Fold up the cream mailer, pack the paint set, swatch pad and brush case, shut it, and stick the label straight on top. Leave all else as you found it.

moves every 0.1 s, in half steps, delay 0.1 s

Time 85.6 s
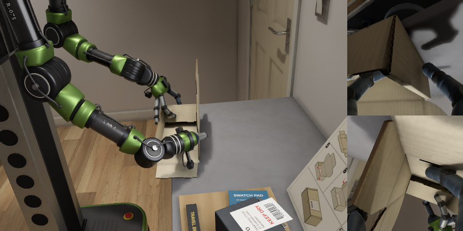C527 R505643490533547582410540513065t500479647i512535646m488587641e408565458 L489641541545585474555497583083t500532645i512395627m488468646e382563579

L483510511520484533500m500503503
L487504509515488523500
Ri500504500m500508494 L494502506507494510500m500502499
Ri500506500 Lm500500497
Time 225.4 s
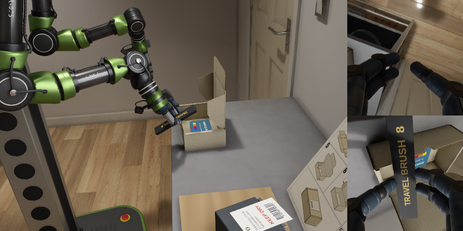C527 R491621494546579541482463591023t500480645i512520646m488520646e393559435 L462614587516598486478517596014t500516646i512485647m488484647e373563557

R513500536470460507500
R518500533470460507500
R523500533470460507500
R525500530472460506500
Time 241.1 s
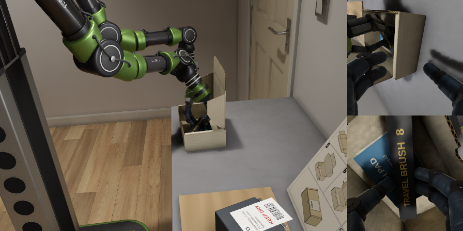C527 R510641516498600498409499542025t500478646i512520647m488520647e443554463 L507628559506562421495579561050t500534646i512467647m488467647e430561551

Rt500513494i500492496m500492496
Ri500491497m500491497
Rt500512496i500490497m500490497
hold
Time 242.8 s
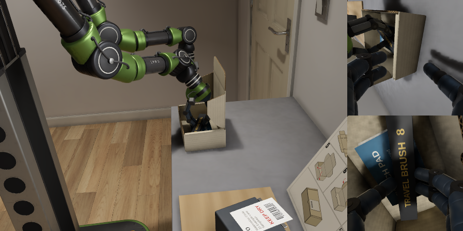C527 R510641517498600497404499528023t500480645i512520646m488520646e443555461 L507628559506562421495579561050t500534646i512467647m488467647e430561551

Rt500509498i500492498m500492498
Rt500503499i500497499m500497499
Rt500499500i500501500m500501500
Rt500498500i500502500m500502500
Rt500497500i500503500m500503500
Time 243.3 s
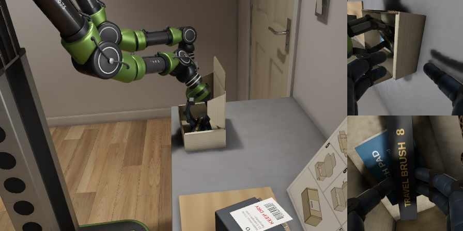C527 R510641517498600497404499528026t500479645i512522646m488522646e443555461 L507628559506562421495579561050t500534646i512467647m488467647e430561551

Rt500496500i500504500m500504500
Rt500491500i500507500m500507500
Rt500490500
Rt500490500
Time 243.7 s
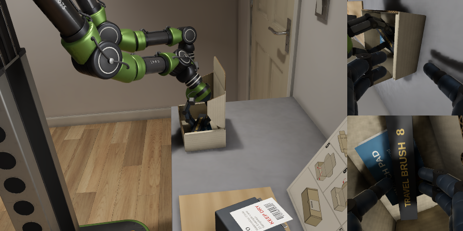C527 R510641517498600497404499528038t500472645i512527647m488527647e443555461 L507628559506562421495579561050t500534646i512467647m488467647e430561551

Ri500502500m500502500
R497496497
R495478497501500498500t500499500
R490454497501502496500t500502500
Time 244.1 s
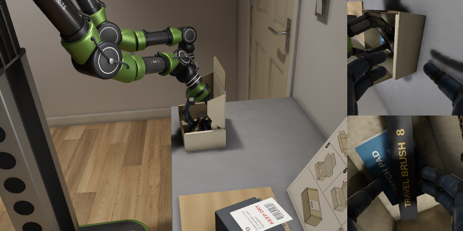C527 R510641517498600497404499528048t500465645i512530647m488530647e442555461 L507628559506562421495579561050t500534646i512467647m488467647e430561551

R479432494503508490500t500504500
R463420484503516488500
R441426457511522497500
R424436428520526510500
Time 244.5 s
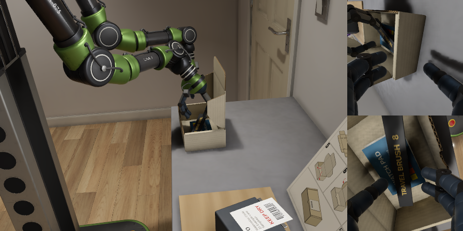C527 R507630516502600498406503533045t500468645i512530647m488530647e438558457 L507628559506562421495579561050t500534646i512467647m488467647e430561551

R426452397528528520500
R439462380531528525500
R466472366533528525500
R489478358533528525500
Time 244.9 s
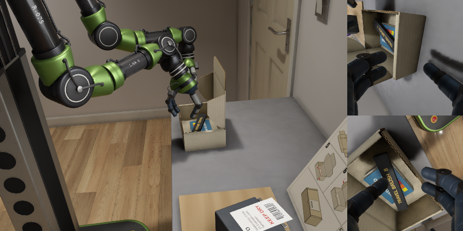C527 R497623503496599511411491545044t500469645i512530647m488530647e426564441 L507628558506561421495579561050t500534646i512467647m488467647e430561551

R509480359533530525500
R521474369533530525500
R536460398533528525500
R552442429533528525500 L501500498
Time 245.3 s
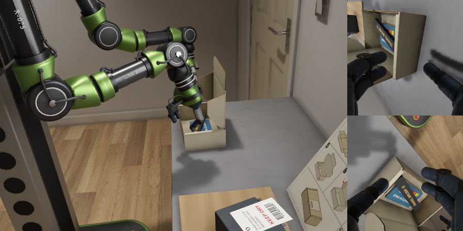C527 R497619479484593534424467556044t500469645i512530647m488530647e417565430 L507628558506562421495579561050t500534646i512467647m488467647e430561551

R569422467533528525500 L505506489
R583406493533528525500 L514514479
R590396512533528525500 L519522470
R592392521533528525500 L521524466
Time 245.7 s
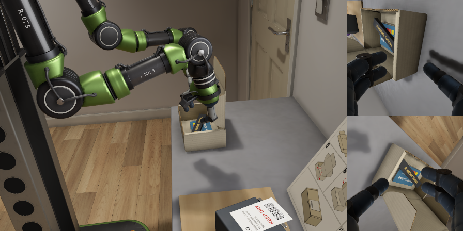C527 R508606474478582553439446558044t500469645i512530647m488530647e425565432 L508629557506562421495579561050t500534646i512467647m488467647e431561551

R595396525533528525500 L520524464
R599402533533528525500 L520522466
R605414541533528525500 L513514475
R606430553533528525500
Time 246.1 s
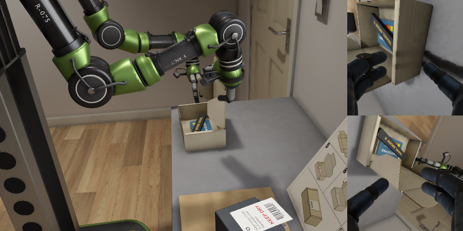C527 R524590479478567570457428555044t500469645i512530647m488530647e444561434 L512633551506562421495579561050t500534646i512467647m488467647e433561551

R586448573533528525500
R559466595533528525500
R526480619533528525500
R502492625531528525500
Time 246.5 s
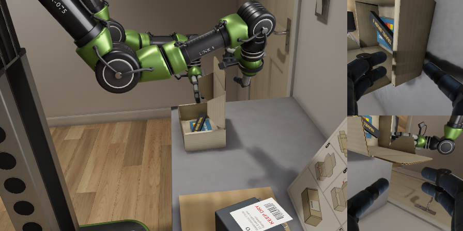C527 R538582492481550584477414546044t500469645i512530647m488530647e460554437 L513634550506562421495579561050t500534646i512467647m488467647e434560550

R491498595524520517500
R492500554
hold
R497500503502502501500
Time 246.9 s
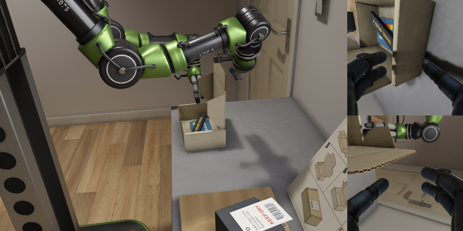C527 R538581507486538592489407536044t500469645i512530647m488530647e460553440 L513634550506562421495579561050t500534646i512467647m488467647e434560550

hold
hold
Rt500491500i500509500m500509500 L500510494
Rt500483500i500517500m500517500 L501518490
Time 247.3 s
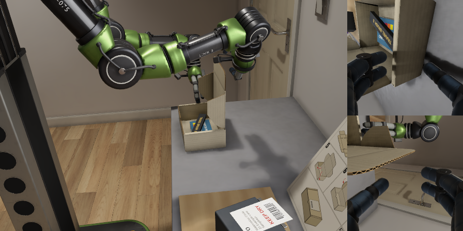C527 R538581507486537592490407536045t500468645i512530647m488530647e460553440 L513634550506562421495579561050t500534646i512467647m488467647e434560550

Rt500484500i500516500m500516500 L501524490
R499498498 L500524494
L499522498
Ri500502500m500502500 L499520498
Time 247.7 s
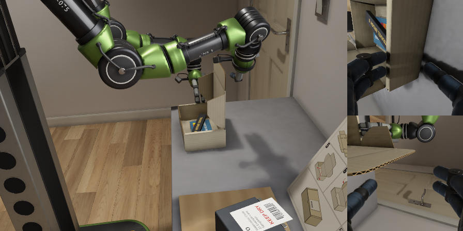C527 R538581507486537592489407536078t500452645i512547647m488546647e460553440 L513638549506561421495579561050t500534646i512467647m488467647e435560551

L498516499
Li500503500m500503500
Li500505500m500505500
Li500507500m500507500
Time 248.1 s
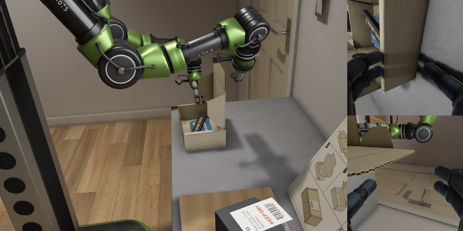C527 R538581507486537592489407536079t500451645i512548647m488548647e460553440 L513639549506561421496579561055t500534646i512462647m488462647e437559551

L497506495i500508500m500508500
Li500509499m500509499
R482498504499502504500 Li500510499m500510499
R451498514497506510500 Li500511499m500511499
R421500518494510515500 Li500512499m500511499
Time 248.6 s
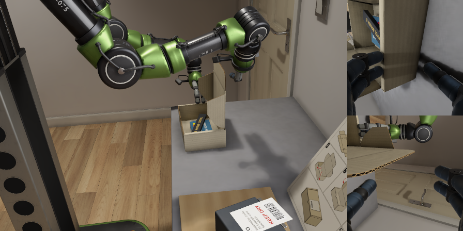C527 R537581507486537592490407536079t500451645i512548647m488548647e460553440 L513639549506561421496580560054t500534646i512462647m488463647e437559552

R399502514492512521500 Li500512499m500512499
R395508507489516526500 Li500513499m500513499
R397514505486520529500 Li500513499
R409524509481524532500 Li500514499m500513499
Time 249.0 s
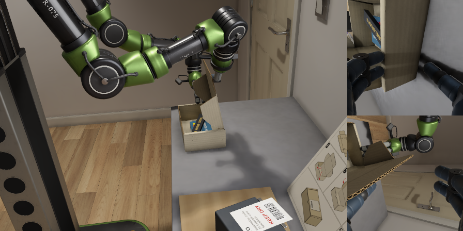C527 R522581509489541591504409541080t500451645i512548647m488548647e449558440 L513639549506560421496580560053t500534646i512464647m488464647e437559551

R420532512479526532500 Lm500513499
R430542514477530531500t500499501 Li500513499m500513498
R434550513476534527500 Li500513499
R434560513475532522500t500498501
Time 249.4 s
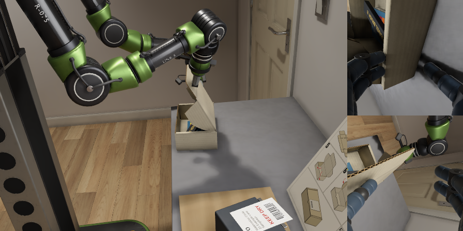C527 R509587511496550587526417549079t500452646i512548647m488548647e439562438 L513639549506561421496580560052t500534646i512466646m488465647e437559551

R432572513474528518500t500498500 Lm500514498
R437576512478520513500 Li500514499m500514497
R443578512481514509500 Lm500515497
R452574510484508506500t500498500
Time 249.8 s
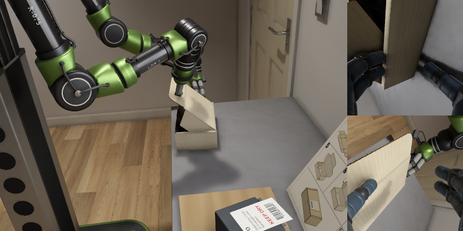C527 R499598513503561579541427555079t500452646i512548647m488548647e431563437 L513639549506560421496580560051t500534646i512466647m488465647e437559552

R460570510487504503500 Lm500515497
R466568510489502501500t500497499 L499498502
R473568509492502500500 L502478509i500514498
R477568510492502500500 L524464513502506501500m500515497
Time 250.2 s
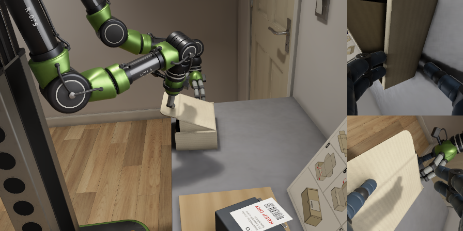C527 R493610514504567574544432559080t500451646i512548647m488548647e427564436 L513639549506561421496580560049t500534646i512467647m488468646e437559552

R478568511492500498500 L559456510499520498500
R483556508494500498500t500499500 L589456501497532495500i500499500m500497501
R489536503 L603464488495540495500i500491501m500489502
L593472469495544495500i500489502m500488503
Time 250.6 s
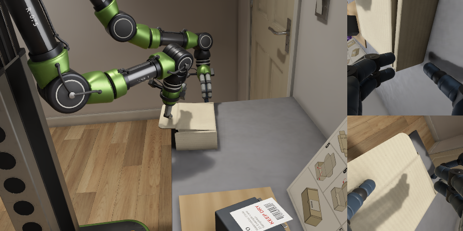C527 R490620516505570572544434561081t500450645i512548647m488548647e425564436 L521633550500560420501580560038t500534646i512478645m488479644e445556554

L567482435495544495500i500492501m500492501
Rt500500501 L538492405496544493500
L515502382496540491500i500498500
L503506374498534491500
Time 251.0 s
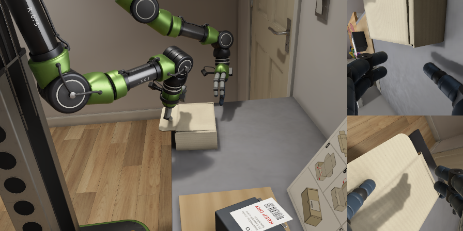C527 R490622516505570571544435561081t500450646i512548647m488548647e425564436 L534630540480558421520582554049t500534646i512468647m488467646e467541556

L495508379500522494500
R498500499t500500499 L492510384499512498500
L490512390498506499500
L491508404
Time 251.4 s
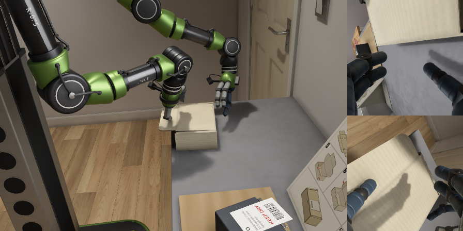C527 R489622516505570571544434561080t500451646i512548647m488548647e425564436 L533632521471558423529581550050t500534646i512467647m488467646e471540547

L492504436
hold
L497498489
hold
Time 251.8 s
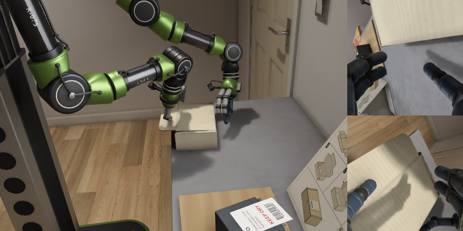C527 R489622516505570571544434561080t500451645i512548647m488548647e425564436 L532633511471557423530582550050t500534646i512467647m488467646e470541542

Rt500499501
L496498499
L489500495509504496500
L480500488521508491500
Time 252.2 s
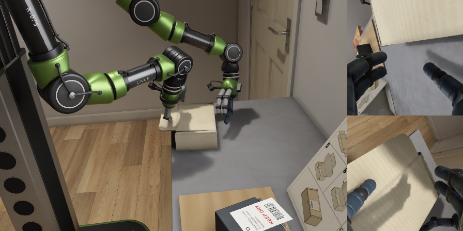C527 R490622516505570571544434561080t500451646i512548647m488548647e425564436 L533633511471557423530582550050t500534646i512467647m488467646e470540541

L470502482531512486500
L466500479535514485500
L464502478536514483500
L466502479536514483500
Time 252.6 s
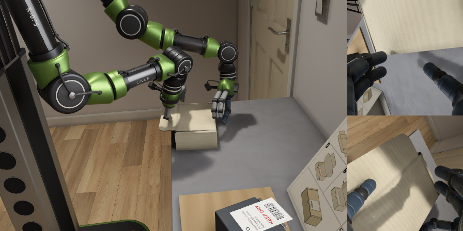C527 R489622516505570571544434561080t500451646i512548647m488548647e425564436 L529634508471571436539570560050t500534646i512467647m488467646e459550537

R493508504500506500500t500500499 L466504479536514483500
R485518510501514502500 L466504479536514483500
R477526515501520502500 L473502484528510487500
R475530516503522503500
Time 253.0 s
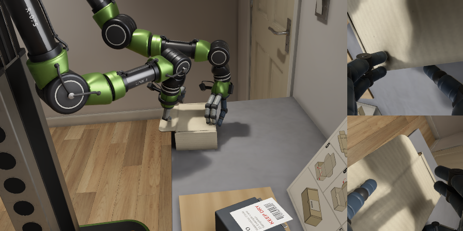C527 R488623517507570571547435559078t500453645i512548647m488548647e425564436 L523635506474585454550553569050t500534646i512467647m488467646e448556533

R477536515503520503500
R482542512505514505500t500495501
R490546506506510508500t500493501
R496548501508504508500t500492501
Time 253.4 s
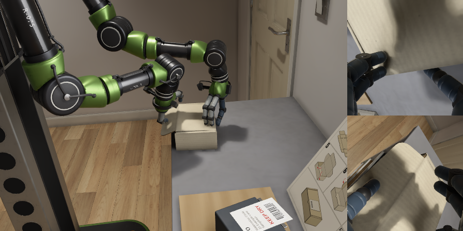C527 R485628519513569571554435553075t500456645i512548647m488548647e422565434 L522635505475588458552548570050t500534646i512467646m488467646e445557532

R501548498510502509500t500492500 L499502504490500506500
R503546495512500509500t500493500 L500500506480500511500
R503534495511500507500t500494500 L502498509471500517500
R503520497 L506496510466500520500
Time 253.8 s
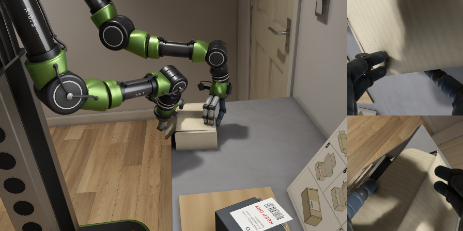C527 R485635519509566575559436549080t500451646i512548647m488548647e424565435 L522635505472584453550554567050t500534646i512466647m488467646e446556532

R509506498 L505494512463500521500
R517492498 L505494512463500521500
R521484497t500501500 L503494511463500521500
R523476498498500499500t500503500 L503494511465500522500
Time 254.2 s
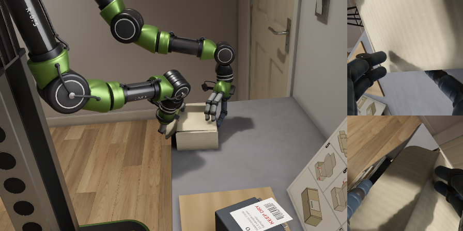C527 R487636519509564576560436548086t500444646i512548647m488548647e425564436 L524634507463569438543572555051t500535646i512467647m488467646e455552536

R525472500496500499500t500506500 L498494508473500517500t500498499
R523468500494500498500t500508500 Lt500497499
R520466501494498498500t500503500i500499500m500499500 Lt500496499
R518464501492500498500t500513501i500490500m500489500 Lt500495499
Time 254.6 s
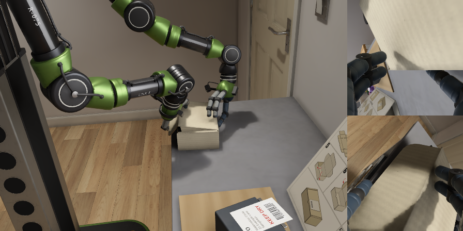C527 R490633519508566575560437549085t500446645i512548647m488548647e427564437 L525633508458556429537582543053t500537645i512467647m488467646e466544539

R518466503492500498500t500523500i500482499m500480499 Lt500494500
R518466503490500499500t500526498i500482498m500479498
R516468500t500520498i500486498m500482498 Lt500493500
R515466500t500513498i500490499m500487499
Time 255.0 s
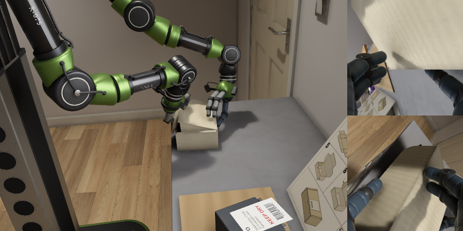C527 R492628519509569572560439551052t500463645i512531646m488533646e428564438 L524633508458556429537582543051t500535646i512467647m488467646e466544539

R515466500497498497500t500506499m500492500
R513466499497500495500t500504500i500497501m500495500 Lt500495499
R515468500496500493500t500504500m500496500
R518472501492500490500t500503500
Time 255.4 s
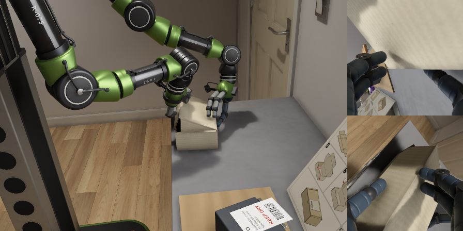C527 R494623519509571570560440553045t500466645i512527646m488527646e429564439 L524633508458556429537583543050t500534646i512467647m488467646e466544539

R525480500492500490500m500499500
R531488500490500489500t500502500i500499500
R525496499t500501500
hold
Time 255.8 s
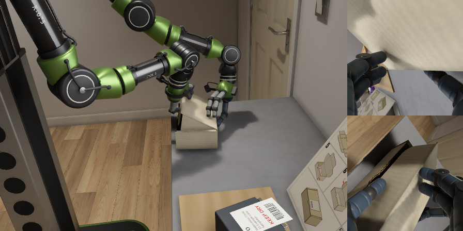C527 R497620519512573567557439555044t500465645i512527646m488526646e430563440 L524633508458556429537583543050t500534645i512467647m488467646e466544539

hold
Ri500500501m500501500
Lt500496500
hold
R502502501494502498500m500501501
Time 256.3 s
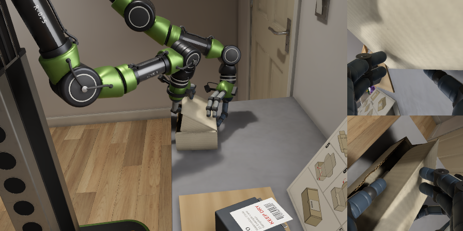C527 R498620519513574566557440556045t500465645i512527647m488526646e431563441 L524633508458556429537583543050t500534645i512467647m488467646e466544539

R503510505482506499500
R501518511467508499500t500501500
R499522512456508501500
R498520514452506500500
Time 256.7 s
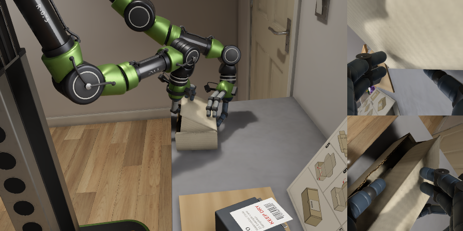C527 R498622520515580558559446560047t500464645i512528647m488527647e433562443 L524633508458556429537582543050t500534646i512467647m488467646e466544539

R496518514451504499500
R494516515452502500500 L500498506
R490518516454500502500 L510494525
R488518513462500502500 L519486551504496501500t500499499
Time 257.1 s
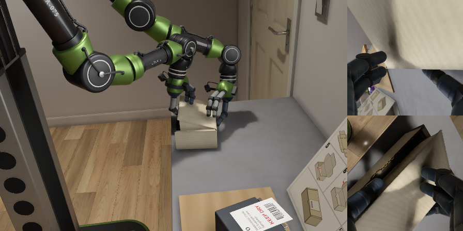C527 R498626522516592536561463570050t500461646i512529647m488527647e438559451 L524633508458556429536583543047t500531645i512467647m488467646e466544539

R490512508474500503500 L519476576509490498500
R491508504485500502500 L510464594514482495500
R487506503489500501500i500498499 L497454605519474493500t500501500
R481510503485500500500t500502500 L487446608521470491500t500502501
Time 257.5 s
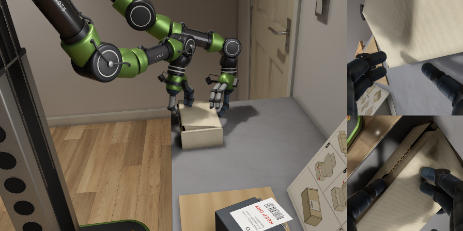C527 R496628523514596523562474574047t500464645i512529647m488527647e442556459 L528630520463560429535580549047t500531645i512467647m488467646e466544543

R481514503479500503500 L483444609523468492500t500503501
R484514504473502507500t500497500i500509500m500509500 L486450598521470493500
R493510504470502513500t500488500i500520500m500518500 L491466566514480495500t500501500
R499508504466502518500t500486500i500525499m500519500 L495482534
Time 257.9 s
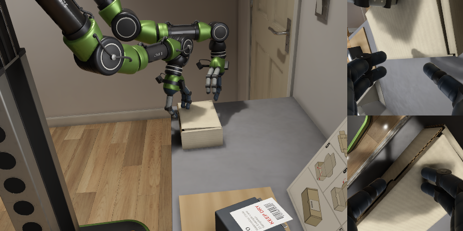C527 R494630523512599511562484576051t500464645i512532647m488532647e444554464 L526622537478569431529572563050t500534646i512467647m488467646e451554547

R501504502468500520500i500522498
R500500500473500517500i500515498
R496498499482500512500i500503500
R495498497i500494501m500504500
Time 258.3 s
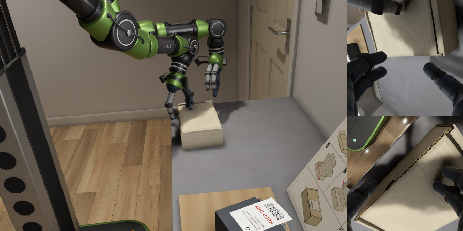C527 R494631524502600494563503577083t500452645i512557645m488545647e453542477 L526620540480571432527571565050t500534645i512467647m488467646e449555548

Ri500492501
Ri500490501m500504500
Ri500490501
R497500495t500503500i500493501m500499500 L498498499
